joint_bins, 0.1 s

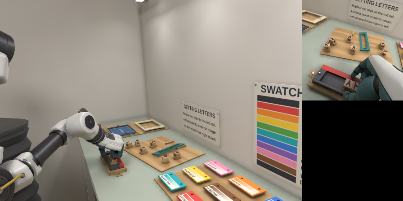R joints -24 11 128 -7 -62 62, 349 -278 44, 30 30 -90, 71 -70 0, 21, tips 15 22 124, 15 72 126, 6 44 69, -10 42 63, -22 39 58. Torso joints 423. Base. Camera -368 -767 409, 90 39 -18, 38 -92 -7

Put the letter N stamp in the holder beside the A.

128 128 128 128 128 128 51 128 128 128 128 128 128 128 128 129 128 128 129 128 128 128 128 128 128 128
